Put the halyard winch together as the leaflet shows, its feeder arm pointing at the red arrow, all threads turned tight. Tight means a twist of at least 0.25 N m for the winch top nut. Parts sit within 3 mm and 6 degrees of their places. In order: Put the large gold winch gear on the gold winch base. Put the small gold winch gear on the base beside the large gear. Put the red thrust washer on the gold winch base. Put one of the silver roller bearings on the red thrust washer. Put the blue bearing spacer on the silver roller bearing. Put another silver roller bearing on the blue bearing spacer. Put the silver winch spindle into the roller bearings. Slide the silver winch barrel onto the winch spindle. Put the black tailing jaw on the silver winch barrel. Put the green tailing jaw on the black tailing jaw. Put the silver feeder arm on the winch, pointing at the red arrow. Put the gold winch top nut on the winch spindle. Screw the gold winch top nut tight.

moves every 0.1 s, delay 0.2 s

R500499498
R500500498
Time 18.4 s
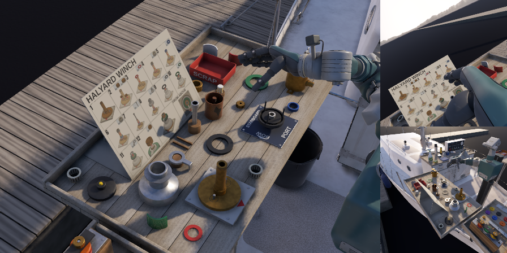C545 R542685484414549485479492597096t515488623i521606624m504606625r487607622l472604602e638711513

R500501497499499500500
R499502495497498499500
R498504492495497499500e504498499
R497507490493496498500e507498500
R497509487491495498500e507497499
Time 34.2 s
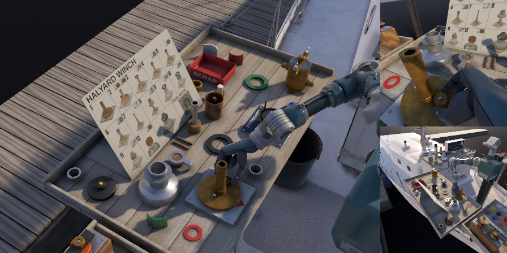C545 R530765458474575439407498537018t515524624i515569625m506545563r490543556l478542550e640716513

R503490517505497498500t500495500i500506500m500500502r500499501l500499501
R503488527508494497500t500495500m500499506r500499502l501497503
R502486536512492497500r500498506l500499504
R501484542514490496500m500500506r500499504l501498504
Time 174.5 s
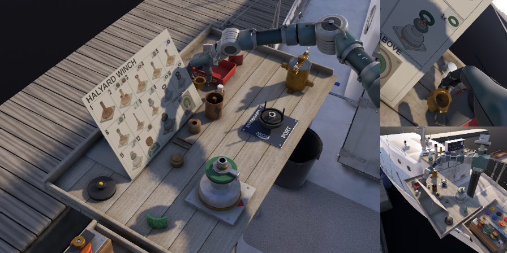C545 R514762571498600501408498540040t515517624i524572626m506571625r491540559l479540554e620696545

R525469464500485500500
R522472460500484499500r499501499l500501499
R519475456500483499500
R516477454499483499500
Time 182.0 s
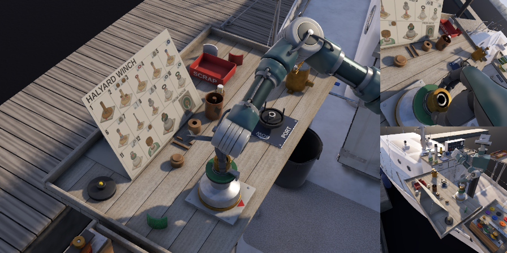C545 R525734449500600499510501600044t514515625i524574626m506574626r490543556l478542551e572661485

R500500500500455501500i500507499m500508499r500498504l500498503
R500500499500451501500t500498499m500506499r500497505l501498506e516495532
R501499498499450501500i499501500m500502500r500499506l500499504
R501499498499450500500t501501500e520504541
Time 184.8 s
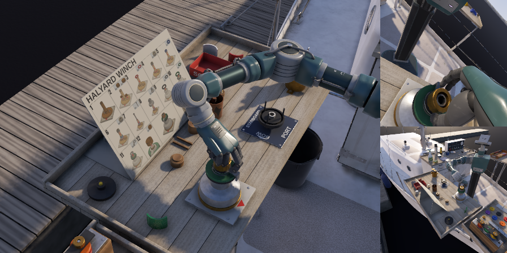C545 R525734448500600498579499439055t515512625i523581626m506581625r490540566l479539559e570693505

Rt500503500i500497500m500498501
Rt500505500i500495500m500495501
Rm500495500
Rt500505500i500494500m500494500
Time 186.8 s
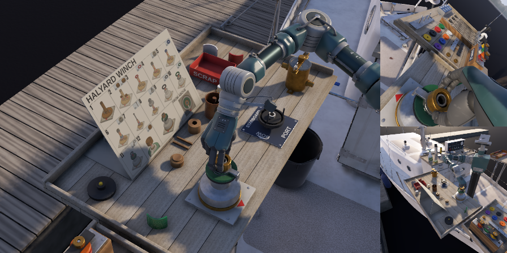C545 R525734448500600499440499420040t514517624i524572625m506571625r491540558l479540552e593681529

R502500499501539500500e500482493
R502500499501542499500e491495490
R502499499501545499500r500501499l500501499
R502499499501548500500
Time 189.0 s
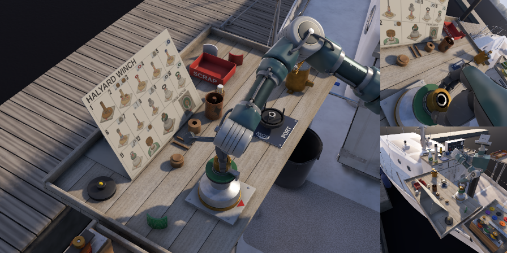C545 R525734449501600499506501600041t515516625i524572625m507571625r490543556l478542551e572662486

R501500498500492500500t500498500i500502500m500502500
R501500498500480500500t500496500i500505500m500505500r500500501
R501499499500466500500i500507500m500509500r500500503l500499501
R500499500499456500500t500499500m500509499r500499504l500498503e514492527
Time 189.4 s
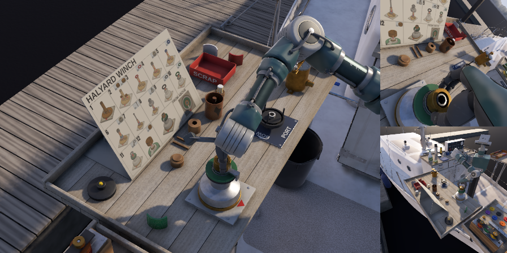C545 R525734449500600499492501600048t515513625i524576625m506575626r490543556l478542551e573661487

R500499499499452501500m500504500r500498507l501498506
R501499499499451501500r500499504l501499503
R501500498499450501500t500501500l501498503e520505541
R500500498500450501500m500499500r500500502l500499503
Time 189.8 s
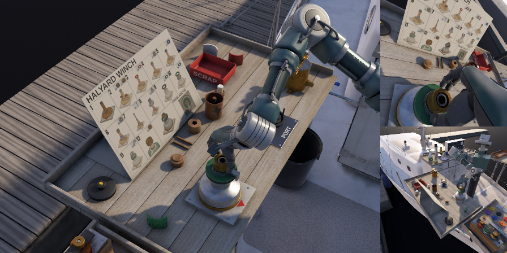C545 R525734449500600499436501577056t515511625i524581625m506583625r490541561l478540555e580660501

R501499498500450501500
R501500499499451500500e522519541
R501500499499453500500r500500502l500500502
R500500499499456501500
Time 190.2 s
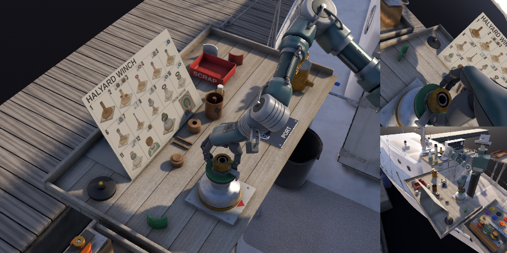C545 R525734449500600500401500512054t515512625i524581625m506582626r490541564l478539558e590665518

R500500499499459501500
R500500499499462500500r500499501
R500500498499463500500
R501500498499462500500e495534508
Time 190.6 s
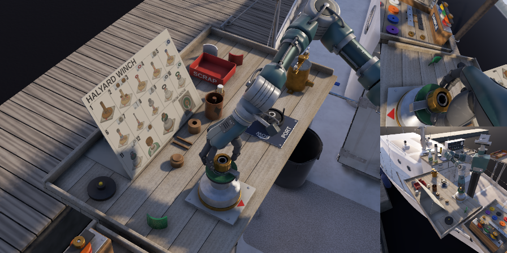C545 R525734449500600500413500450054t515512625i524581625m506581626r490541566l478539560e595674527

R501500499499459500500
R501500500500457501500
R501499499500453501500
R502499498499450501500
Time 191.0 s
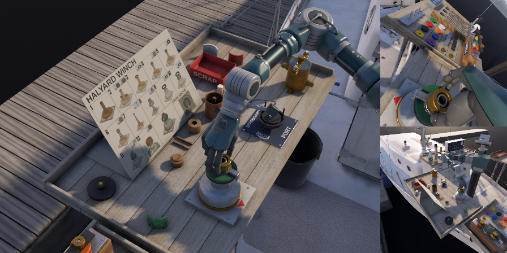C545 R525734449500600499455499410054t515512625i524581625m506581626r490540566l478539560e590686528

R502500498499450501500e473512473
R502500499500450501500
R502499499500450501500e470503461
R502500498500453500500
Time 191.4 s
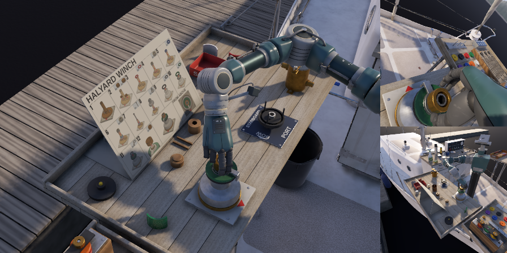C545 R525734448500600499527499404054t515512625i524581625m506581626r490540566l478539560e579692517

R502500499500462500500
R501500500501473501500
R501499500501487501500
hold
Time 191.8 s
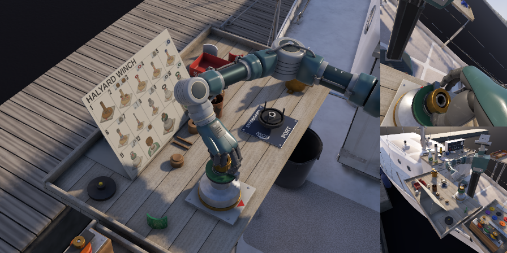C545 R525734448500600498578498438054t515512625i524581625m506581626r490540566l478539560e570693504

R501500499501500500500
R501500499
Rt500504500i500495500m500495500
Rt500505500
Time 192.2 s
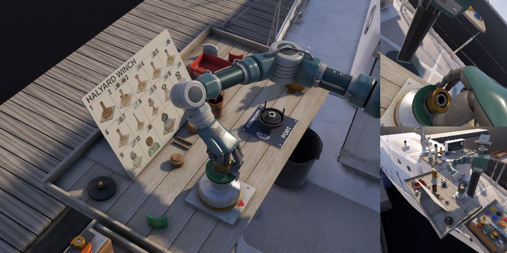C545 R525734448500600499582499443054t515512625i524581625m506581626r490540566l478539560e570693503

R501500499500501500500i500495500m500495500
Rt500500499i500495500m500495500
Rt500499500i500495500m500495500
Rt500499500i500495500m500495500
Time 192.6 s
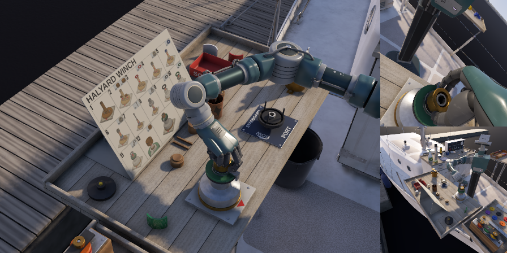C545 R525734448500600499582499443046t515515625i524576625m506576626r490540566l478539560e570693503

Rt500503500i500499500m500499499
Rt501511499i499496499m500496498r500501498l501501498
R501500500500504501500t501519497i499492498m500493497r500500497e501497503
R501499499501515500500t501520496i499490498m500490497l501500497e506498511
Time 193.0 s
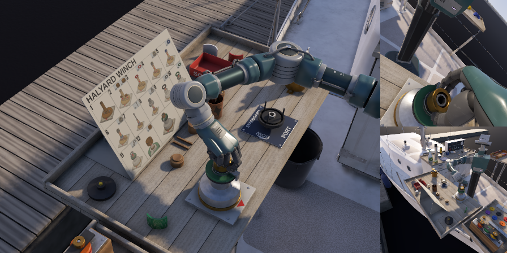C545 R525734448500600499582499443043t515516624i524573626m506573625r490540566l479539560e570693503

R501499499501529500500t502520496i499488498m500489497r500500497l501500497
R501499499500542500500r500500497e521499534
R501499499500551500500r500500497l500500498
R501499499501554500500r500500497l500500498e530494538
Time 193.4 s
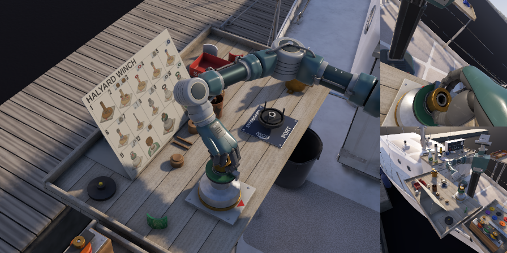C545 R525734448500600499561500421040t514517624i524572625m507572625r490540562l479539556e575692513

R501500499500553500500
R500500500500550500500t503520496r500500497l500501498e528485526
R501499500500547500500e524475517
R501500500501544500500
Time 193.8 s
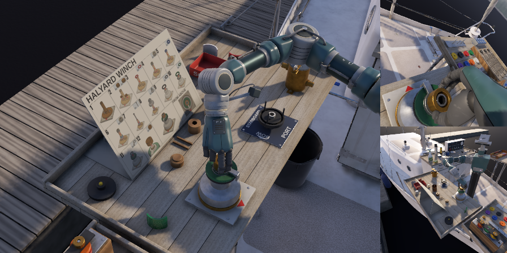C545 R525734448500600499478499402040t514517624i524572626m507572625r491540559l479540554e588688526

R501500500501541500500r499501499l500501498
R501500499501539500500e508475498
R501500499501539500500
R502500500501539500500t504521496r500501499l500501499e497488492
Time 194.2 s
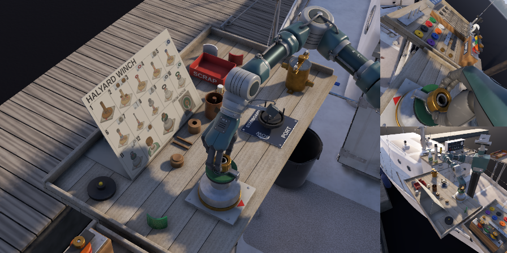C545 R525734448500600499430499428040t514517624i524572626m507572625r490540557l479541552e594677528

R502500500501541499500
R502500499501545499500
R502500499502549499500r500502499
R502499499502552499500
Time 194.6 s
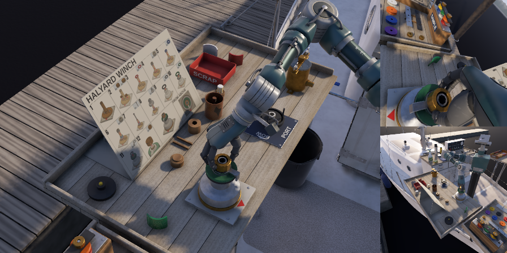C545 R525734449500600498402500480040t515517624i524572626m507572625r490541556l478542551e591671523

R502499499502553499500e474483456
R502500499502554499500
R502499499502555499500
R502499499502555498500e478499457
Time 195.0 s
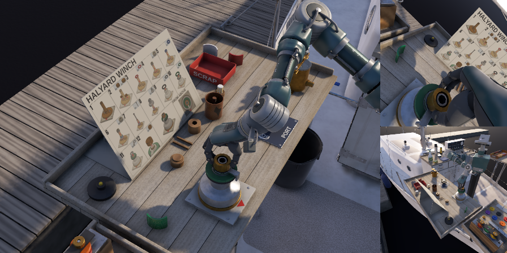C545 R525734449500600498416501554040t515517624i524572626m507572625r490543556l478542551e580665506

R502500499501551498500
R502500499501542499500e489497468
R502499499501530499500e496488472
R501499499501516499500m499491498
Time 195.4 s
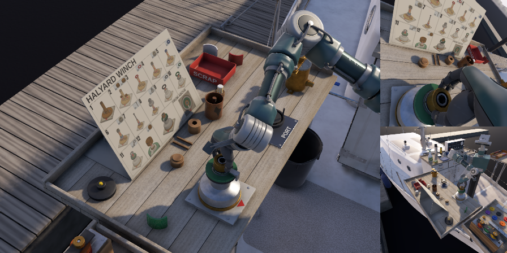C545 R525734449500600498477502597040t515517624i524572626m507572625r490543556l478542551e573664491

Rt502517497i498491498m499493499
Rt502515498i498492498m500494499
hold
Rt501511499i500494499m500496499
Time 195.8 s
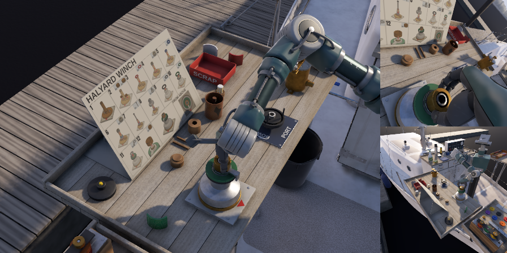C545 R525734449500600499498501600040t516517624i524572626m506571625r490543556l478542551e573662487

R501499499500499500500t500503500i500499500m500499500
Rt500499500i500501500m500501500
Ri500502500m500502500
R501500498500497501500t500499500i500502500m500502500
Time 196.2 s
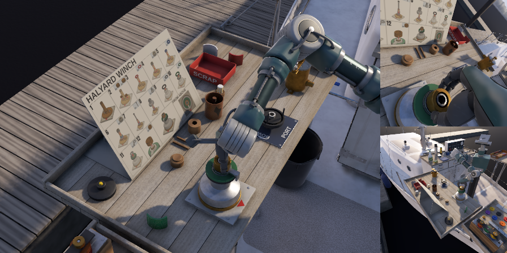C545 R525734449501600499497501600044t516514625i524573626m506572625r490543556l478542551e573662487

R501500499500487501500t500498500i500503500m500503500
R501499499500474500500t500495500i500507500m500508500r500499502l500499501e508494514
R501499499499460500500t500497500r500496503l501497503
R501499499499451500500t500499500r500499505l500499504e516496533
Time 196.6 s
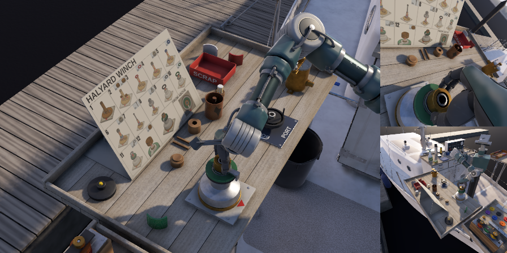C545 R525734449500600499477501597050t516512625i524577626m506576625r490543556l478542551e574661490

R500499499499448501500t500501500r500499504l500499503
R500499498499448501500r500501505l500499506e521505542
R501500498499448501500r500499505
R501500498500449501500
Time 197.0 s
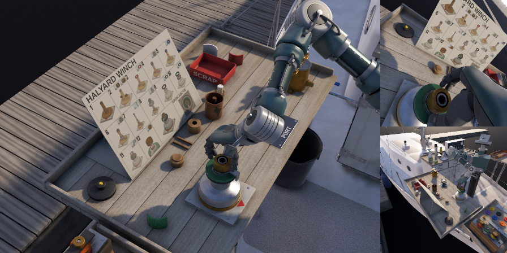C545 R525734449501600499411501546055t516512625i524581626m506582625r490541563l478539557e583660506

R501500498499450501500r500500502e522519539
R500500498499451501500r500500501l501500501
R500500499499455501500
R500500499499459500500
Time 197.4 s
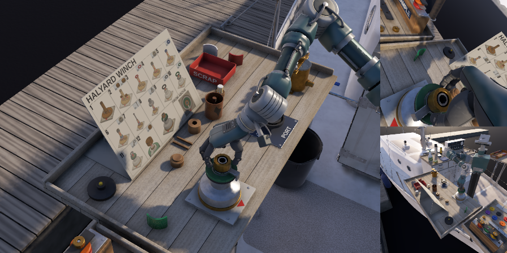C545 R525734449500600500404500473055t516512625i524581626m506582625r490540566l479539560e592668522

R500500499499462500500
R501500499499462500500e499530511
R501499499499462501500e493541508
R501500499500459501500e486548501
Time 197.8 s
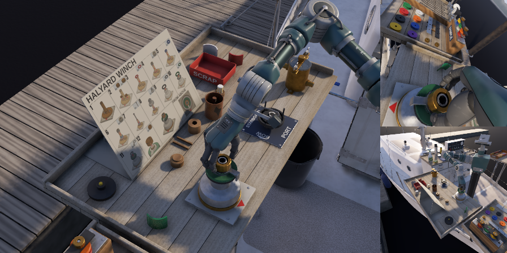C545 R525734448500600499429500430055t516512625i524581626m506582625r490540566l479539560e594678528

R501500499500454501500e480543491
R501500498499456500500
R502499498499463500500
R502499498500475501500
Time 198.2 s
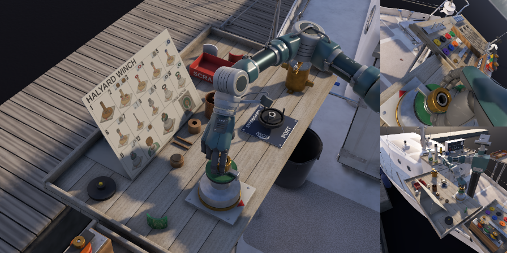C545 R525734448500600499484499401055t516512625i524581626m506582625r490540566l479539560e587694526

R502499499500489501500
hold
hold
hold
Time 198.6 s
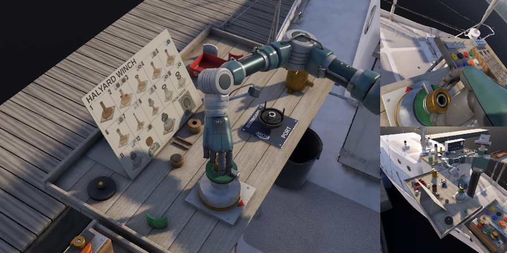C545 R525734448500600499507499400055t516512625i524581626m506582625r490540566l479539560e583696523

R500500498t499505500i500495500m500495500
hold
R501500499i500495500m500495500
Rt500500499i500495500m500495500
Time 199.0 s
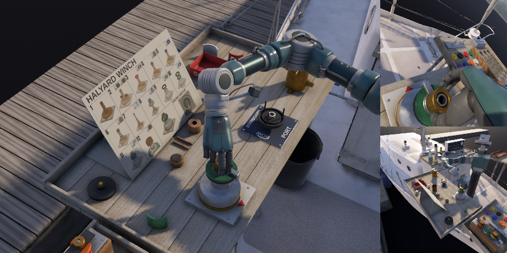C545 R525734448500600499506499400048t515515625i524578626m506578625r490540566l479539560e583696523

Ri500494500m500495500
Rt500499500i500494500m500495500
Rt500501500i500499500m500499500
R501500500500502500500t501510499i499496499m500497499r500500499l500500499
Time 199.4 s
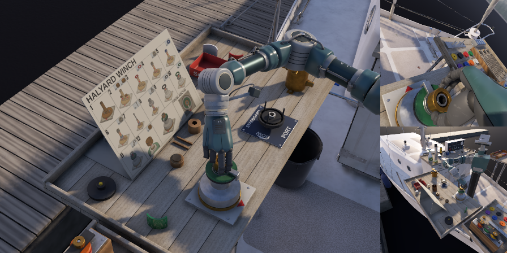C545 R525734448500600499506499400044t515514624i524573626m506573626r490540566l479539560e583696523

R501500500500511500500t501518497i499493498m500493497r500500497l500500497
R501500500501523500500t502521496i499489497m500490496l501500497e512494512
R501499500501535500500m500491497r500500497
R501499499501543500500t503520497i498488498m500489497r500500497l501501497
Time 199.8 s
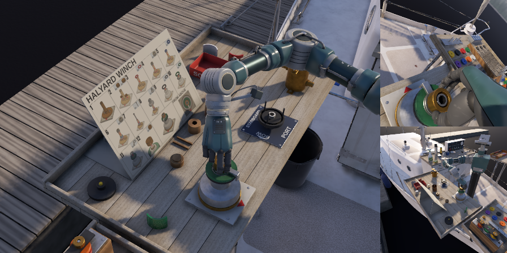C545 R525735448500600499489499401040t514517624i524573625m506572625r490540563l479539557e586695525

R501499500500545500500i498488498e517482512
R501499500500544500500r500500497l500500498
R501500499501542500500r500500497l500500498
R501500499501542500500
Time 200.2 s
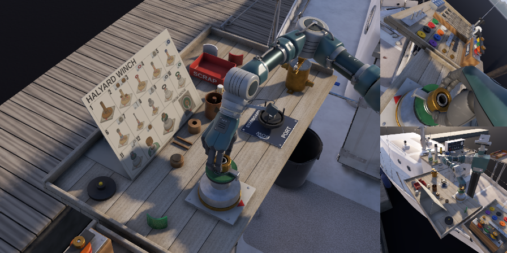C545 R525734449500600499432499427040t514518624i524573626m506572625r491540560l479540555e593688530

R501500499501543499500e491495492
R501500499501546499500t503520496r499501498l500501498
R501500499501549500500
R502499499502551500500
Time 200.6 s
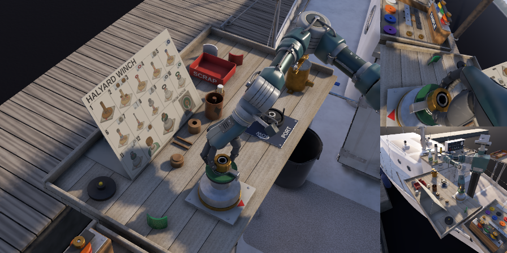C545 R525734449501600498402500483040t514517624i524572626m506572625r490540558l479540553e589684527

R502499499502551499500r500502499l500501499e473485463
R502499499501551499500e475483460
R502499499501551499500
R502500499502551499500e481480456
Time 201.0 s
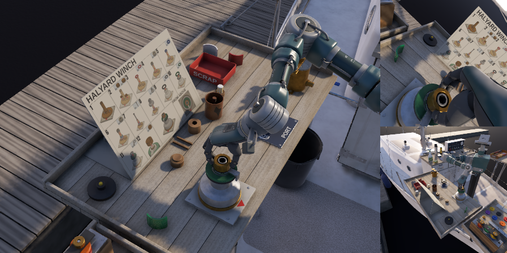C545 R525735449500600498416501555040t514517624i524572626m506572625r490542556l478541551e578678512

R502500499502548499500e489467454
R502499499502540499500e495469460
R502499499501530499500e498479471
R502499499500516499500
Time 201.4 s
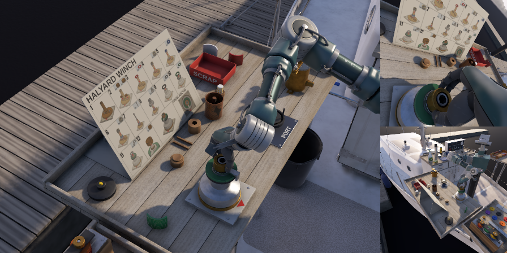C545 R525735449500600499470501595040t514517624i524572626m506572625r490542556l478541551e573668495

R501499499500505500500t502514497i499492498m500493498
hold
Rt502516497i499491498
Rt502511499i499494499m500496499
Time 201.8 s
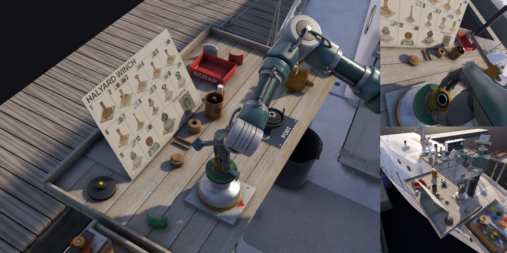C545 R525735449500600499484501599041t515516624i524572625m506572625r490542556l478541551e572665491

Rt500503500i500498500m500499500
R501499499500499500500t500499500i500501500m500501500
R501499499500500500500t500499500i500501500m500501500
R501499499500498500500t500498500i500502500m500502500
R501500499500487500500t500498500i500502500m500503500
R501500499500474500500t500495500i500508500m500508500r500499502l500499501e508495515
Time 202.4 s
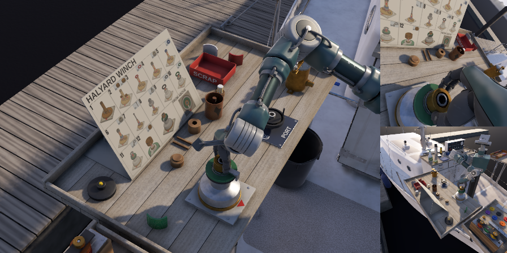C545 R525734449500600499483501599044t514514624i524574625m506573625r490542556l478541551e573665491

R501499499499461500500t500497500r500499504l500499503
R501499499499452501500t500499500i499505500l501497504
R501499499499449501500r500499506l501499505e521503541
R500499498499448501500t501501500
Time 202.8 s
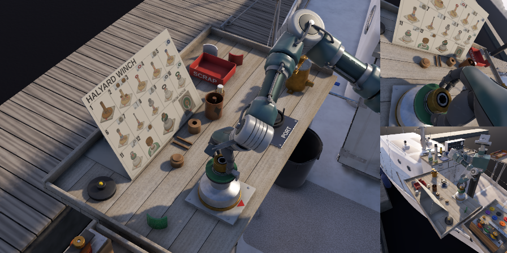C545 R525735449501600499442501581055t514511624i524581626m506581625r490541559l478540553e578664502

R500499497500447501500r500499505l500500502e524513543
R501501498500448501500r500500502l500500502
R501500499499451500500t500501500r500500502
R501500499499453500500l500500502e519518527
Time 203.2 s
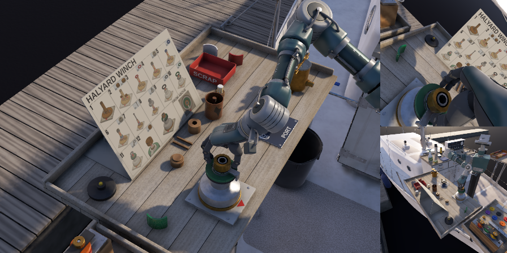C545 R525734449500600500401500516055t515512624i523582626m506582625r490540565l479539557e588669519

R500500498499456501500
R500499498498459501500
R500499499499461500500
R500499499499461500500e494533506
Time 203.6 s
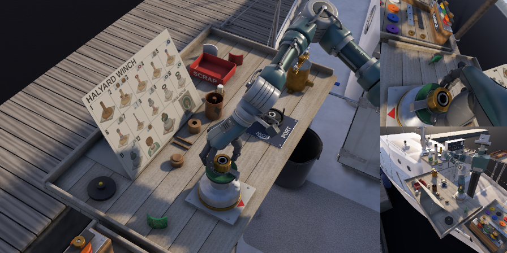C545 R525735448500600500414500450054t515512624i523582626m506582625r490540566l478539559e594676528

R501500498499460500500e488545502
R501501500499457501500
R501500500500453501500
R502499498500454501500
